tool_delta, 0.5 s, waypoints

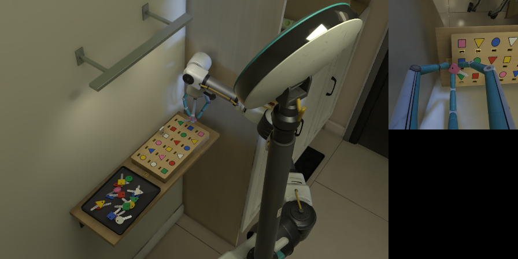R 41 1438 1367, -5 100 -2, -93 -5 -37, 28, tips 0 -19 199, 18 10 199, -18 10 200. Base. Camera 1514, 2 74 67, 100 -3 0

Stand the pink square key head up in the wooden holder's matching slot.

R589585498506493434496t500500499i497499499m503500499 B500500500
